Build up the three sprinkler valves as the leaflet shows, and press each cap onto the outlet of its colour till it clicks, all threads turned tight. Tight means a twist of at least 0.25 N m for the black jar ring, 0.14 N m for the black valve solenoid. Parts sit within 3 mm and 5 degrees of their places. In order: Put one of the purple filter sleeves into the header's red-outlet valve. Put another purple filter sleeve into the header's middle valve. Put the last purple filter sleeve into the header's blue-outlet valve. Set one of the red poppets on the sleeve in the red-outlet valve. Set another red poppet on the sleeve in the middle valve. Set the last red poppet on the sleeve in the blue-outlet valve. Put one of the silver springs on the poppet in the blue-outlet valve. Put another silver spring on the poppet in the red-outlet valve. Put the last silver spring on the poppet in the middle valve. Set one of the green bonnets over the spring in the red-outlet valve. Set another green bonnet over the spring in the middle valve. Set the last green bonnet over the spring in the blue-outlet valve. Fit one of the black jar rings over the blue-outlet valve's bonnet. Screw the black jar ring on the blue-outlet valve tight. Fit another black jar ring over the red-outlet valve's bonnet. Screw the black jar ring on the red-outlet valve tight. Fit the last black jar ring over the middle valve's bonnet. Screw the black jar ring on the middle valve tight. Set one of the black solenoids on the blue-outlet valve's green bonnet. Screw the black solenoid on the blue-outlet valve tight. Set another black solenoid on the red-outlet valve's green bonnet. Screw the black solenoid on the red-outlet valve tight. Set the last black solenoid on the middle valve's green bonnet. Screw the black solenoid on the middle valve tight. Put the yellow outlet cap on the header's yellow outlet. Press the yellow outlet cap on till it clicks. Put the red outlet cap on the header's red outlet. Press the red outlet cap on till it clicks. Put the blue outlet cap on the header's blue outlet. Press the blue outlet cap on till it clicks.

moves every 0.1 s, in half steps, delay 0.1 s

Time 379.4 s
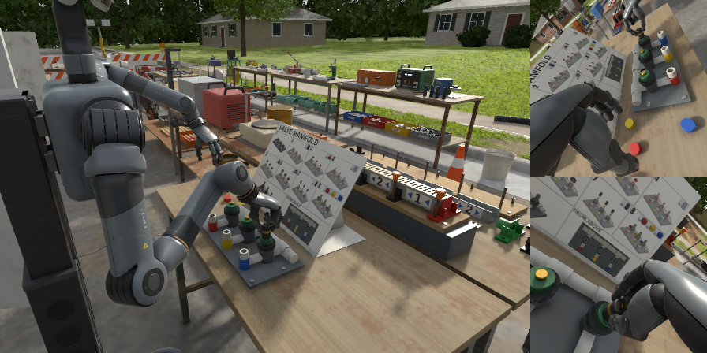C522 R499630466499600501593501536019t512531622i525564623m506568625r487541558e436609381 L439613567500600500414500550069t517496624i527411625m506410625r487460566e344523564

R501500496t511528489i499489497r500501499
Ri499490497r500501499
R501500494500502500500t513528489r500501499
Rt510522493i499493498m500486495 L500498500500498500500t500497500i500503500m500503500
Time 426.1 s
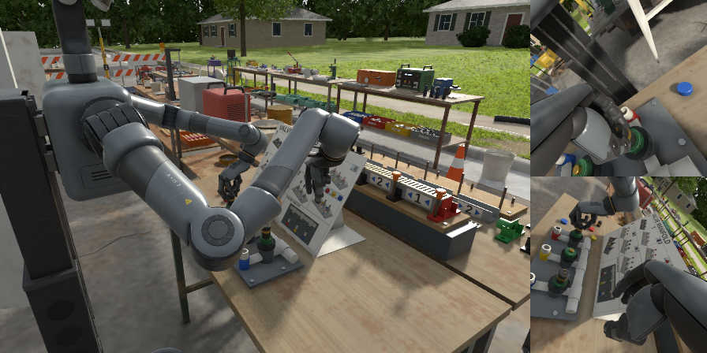C522 R534594449500600500486500599037t516520623i526574624m506574625r487540566e481577368 L468631520500600500588500548018t518471623i525437625m506435624r486457556e411563555

L502498502500532502500
L502496502502512502500
hold
hold
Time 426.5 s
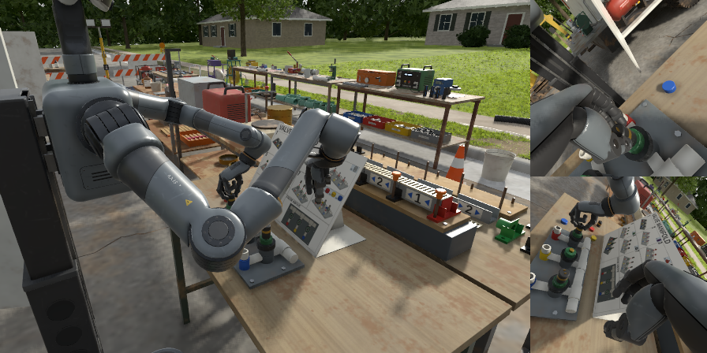C522 R534594449499600500486500599037t516520623i526574624m506574625r487540566e481577368 L468631520499600500594501535018t519471623i525437625m506435624r486457556e414560554

L502498502500524500500e516472497
L502498502500546500500e531452492
L502498502502554500500t499471488e534456487
L504500501502550500500e526468487
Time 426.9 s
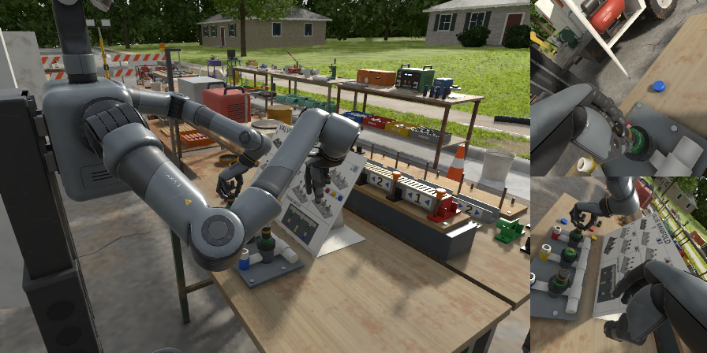C522 R534594449499600500486500599037t516520623i526574624m506574625r487540566e481577368 L468631520500600500600500510018t520471623i525437625m506436624r486457556e419553553

L502500502500532500500
hold
Lt495472488
hold
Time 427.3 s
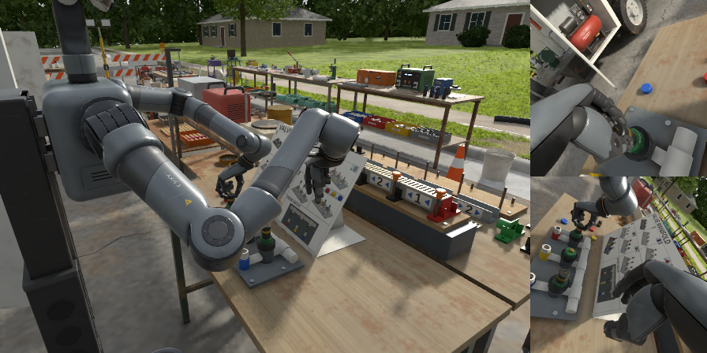C522 R534594449500600500486500599037t516520623i526574624m506574625r487540566e481577368 L468631520500600500600500497017t522470623i525437625m506436624r486457556e420551552

Lt497479492i499514495m500511495
Lt498493498i500505499m500504499
L502498502502502500500t500501500i500499500m500499500
Lt500501500i500499500
Lt500502500i500499500m500498500
L500500500500500500500t499502500i500498500m500498500
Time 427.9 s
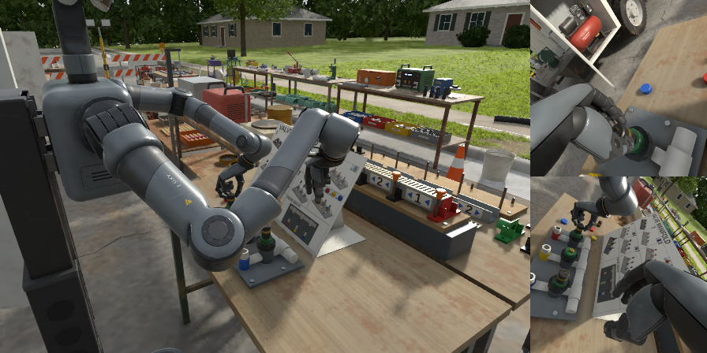C522 R534594449499600500486500599037t516520623i526574624m506574625r487540566e481577368 L468630520500600501600500496022t522472623i525435625m506433625r486457556e421551552

L500500500500496500500t499506500i501494499m500495499r500501502
L500500500500484500500t497508500i501490499m500491499r500501505e498496502
L500500500500468500500t496507501i501492500m500493500r500500506
L498498500500446500500t496504500i500496500m500497500r500501505
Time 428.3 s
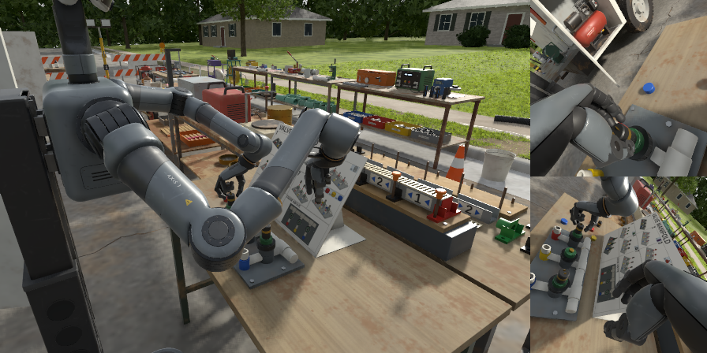C522 R534594449499600500486500599037t516520623i526574624m506574625r487540566e481577368 L468630520500600501600500509037t520479623i526426625m506425624r487458560e420551552

L498498500500428500500r500501505
L498498502500422498500t499500500i500501500m500501500r500501504e464502527
L498498502498424498500
L498498502498436498500r500500502
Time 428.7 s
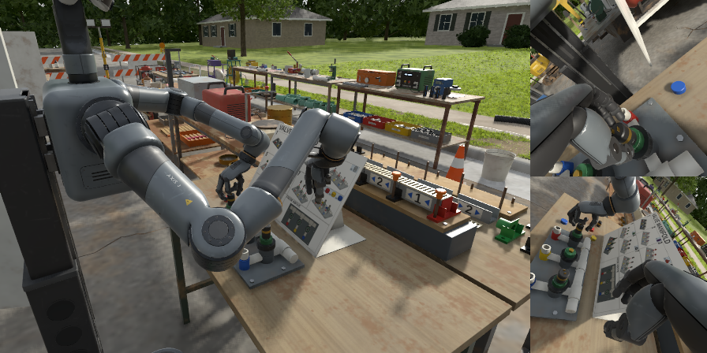C522 R534594449499600500486500599037t516520623i526574624m506574625r487540566e481577368 L468630520500600501579499562038t517480624i526426625m506426624r487459566e412552558

L498500500500454500500
L500498498500476500500
hold
hold
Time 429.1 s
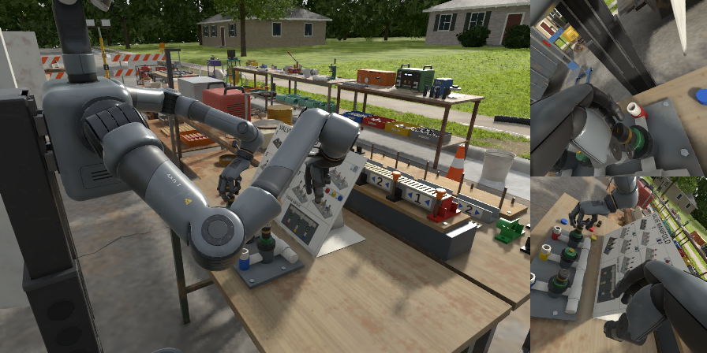C522 R534594449499600500486500599037t516520623i526574624m506574625r487540566e481577368 L468630520500600501563499578038t517480624i526426625m506426624r487459567e408552560

hold
L498500502500500500500t500497500i500503500m500502501
L498502502500498500500t500495500i500505500m500504501
L500502500i500505500m500505500
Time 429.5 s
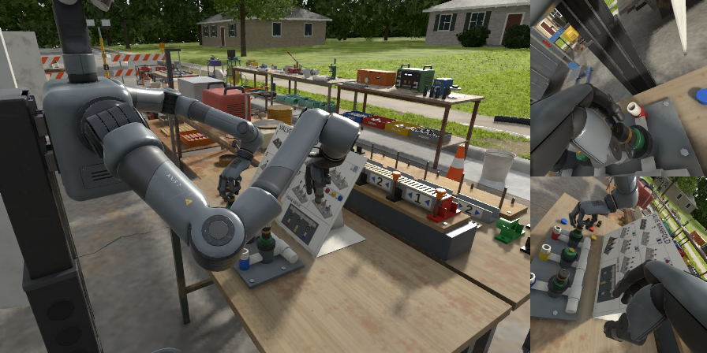C522 R534594449499600500486500599037t516520623i526574624m506574625r487540566e481577368 L468630520500600501563500578034t517478624i526428625m506427625r487459567e408552561

Lt500495500i499505500m500506500
Lt500496500i499505500m500506500
Lt499496500i499506500m500501500
L500500502500502500500t499496500i500500499
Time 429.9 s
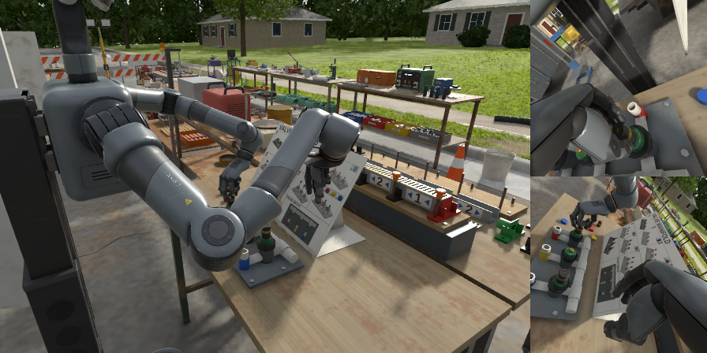C522 R534594449499600500486500599037t516520623i526574624m506574625r487540566e481577368 L468630520500600501563500578024t517473624i525433625m506432625r487459567e408552561

L502500502t500496500i500499499
Lt501495499i500506499m500505499
L502500500500502500500t502485495i499513497m500511496r500500498
L500500500t502479493i499517496m500514495r500500497
